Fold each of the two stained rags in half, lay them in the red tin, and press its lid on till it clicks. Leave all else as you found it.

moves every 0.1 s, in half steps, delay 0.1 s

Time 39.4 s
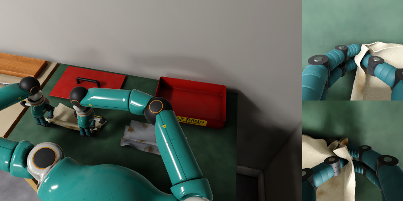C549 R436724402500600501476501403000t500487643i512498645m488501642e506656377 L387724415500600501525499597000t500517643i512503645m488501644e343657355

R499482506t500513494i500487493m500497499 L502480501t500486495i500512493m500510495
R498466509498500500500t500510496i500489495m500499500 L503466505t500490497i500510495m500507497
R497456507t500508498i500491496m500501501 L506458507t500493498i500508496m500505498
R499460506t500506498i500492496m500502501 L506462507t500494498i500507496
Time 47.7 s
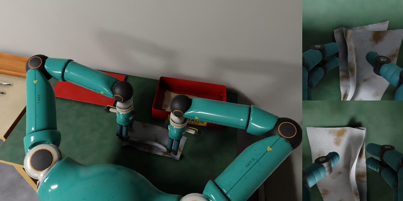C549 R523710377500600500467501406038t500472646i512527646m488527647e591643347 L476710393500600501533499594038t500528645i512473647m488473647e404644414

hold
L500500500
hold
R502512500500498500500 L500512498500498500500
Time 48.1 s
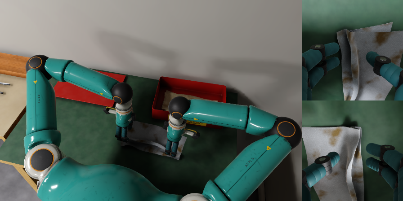C549 R522710377500600500467500406038t500472646i512527646m488527647e591643348 L476710393500600500533500594038t500528645i512473647m488473647e404644414

R502528500 L501526494500496500500
R504544499500496500500 L500542490500494500500
R506554499502492500500 L499550488500494500500
R504548499 L500546490500496500500
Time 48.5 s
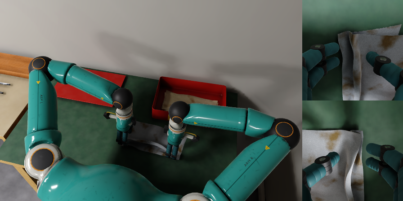C549 R523717377500600500469500405038t500472646i512527646m488527647e591646349 L476717392500600500530500595038t500528645i512473647m488473647e406646415

R502534500 L501534496
R500522500 L500522498
R500516500 L500514500
L500508500
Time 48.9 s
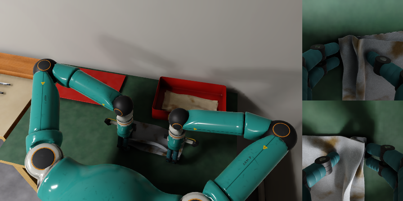C549 R523724377500600501471501404038t500472646i512527646m488527646e592651350 L476723391500600501529499596038t500528645i512473647m488473647e407650417

hold
R500504500t500503500i500498500m500498500 Lt500498500i500503500m500503500
Rt500505500i500496500m500496500 Lt500496500i500505500m500505500
hold
Rt500505500i500496500m500496500 Lt500495500i500505500m500505500
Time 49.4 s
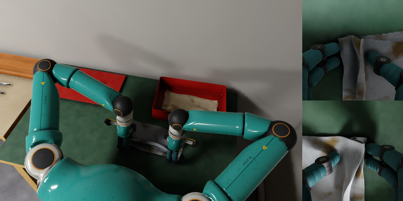C549 R523724376500600501471501404036t500474646i512526646m488526646e592651350 L476723391500600501529499596037t500528645i512474647m488474647e407650417

Rt500506500i500496500m500495500 Lt500495500i500505500m500505500
Ri500496500 Li500505500m500505500
Rt500506499i500496500m500495500 Lt500500499i500506500m500505500
Rt500501499i500496500m500495500 Lt500501500m500505500
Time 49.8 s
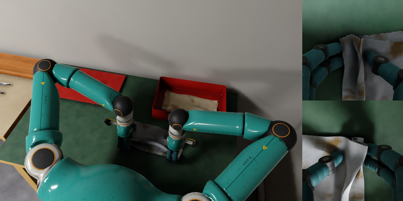C549 R523724377500600501471501404028t500478646i512522646m488523647e592651350 L476723391500600501529499596029t500525646i512477647m488480647e408650417

Ri500496500m500495500 Li500506500m500505500
Ri500496500m500495500 Li500506500m500505500
Ri500496500m500495500 Li500507499m500505500
Ri500495500m500495500 Li500507499m500505500
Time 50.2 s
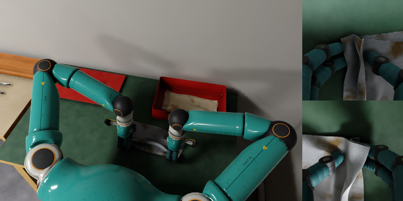C549 R523724376500600501471501404025t500478645i512519646m488521647e592651350 L476723390500600500529500596027t500526645i512478647m488485647e408650417

Ri500495500m500494500 Lm500506500
Ri500495500 Li500507499m500506500
Ri500495500 Li500506500m500506500
Ri500495500m500498499 Li500506500m500506500
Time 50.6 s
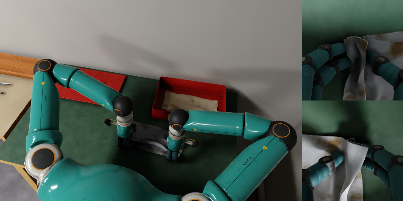C549 R523724376500600500471500404022t500478645i512513647m488520647e592651350 L476723390500600501529499596021t500526645i512483647m488491647e408650417

Ri500495500 Li500505500m500506499
Ri500495500 Li500506500m500507499
Ri500495500m500499500 Li500506500m500507499
Ri500495500 Li500506500
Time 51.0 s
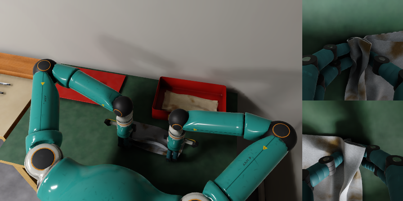C549 R523724376500600501471501404019t500478645i512509647m488519647e592651350 L476723390501600500529499596017t500526646i512490647m488494648e407650417

Ri500494499 Li500506500
Ri500493499 Li500506500
Lt500497499i500503499m500505498
Ri500494500 Lt500484495i500511494m500515493
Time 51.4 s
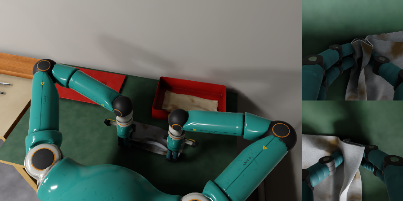C549 R523724376500600501471501404018t500478645i512506647m488519647e592651350 L476723390501600500529500596014t500526646i512496647m488495648e407650417

Rt500509498i500494497m500492498 Lt500473489i500518489m500523488
Rt500520492i500486492m500482494 Lt500470486i500521487m500525485
Rt500530485i500478486m500475489 Lt500474487m500520488
Rt500527486i500478487m500479491
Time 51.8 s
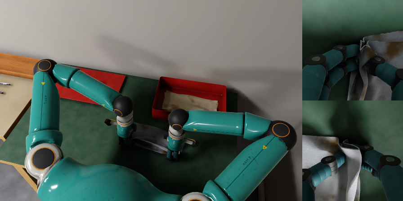C549 R523724377500600501471501404006t500484644i512501646m488513645e592651350 L476724391501600500529499596000t500518643i512502644m488503644e407651417

Rm500486494
Ri500477487 L498502500
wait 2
Rm500488494
Ri500476486
R502500500t500520490i500479489m500490496 L498500500t500478490i500515491m500517490
R502492501t500515494i500483492m500495498 L500490502t500484493i500511494m500513493
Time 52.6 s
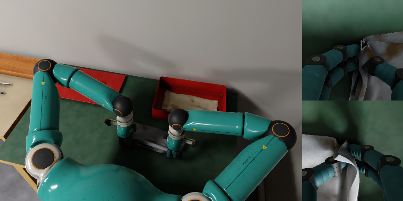C549 R523724377500600501471501404000t500488642i512501646m488504642e592651350 L476724391501600501529499596000t500518643i512502644m488503644e408651417

R501478504t500511495i500486493m500497499 L503478503t500488496i500508496m500510495
R499462506498500500500t500509497i500488495m500499500e496476493 L504464507t500491497i500506497m500508496e498476492
R500456508t500508497i500489495 L506458507t500493498i500505498m500506497
R500462508t500506498i500490496m500500501 L505464505t500494499i500504499m500505498
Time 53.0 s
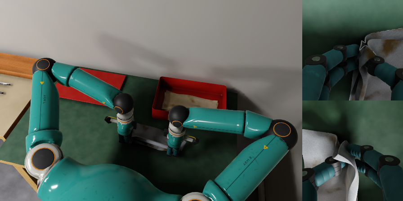C549 R523720378500600500471500404000t500488643i512501647m488505643e591648350 L476719391500600501529499596000t500518643i512502644m488503645e407648416

R499474506i500491496 L503476503t500495499
R499488502t500506498 Li500504499m500504498
Rt500505498i500492496
Rm500500499
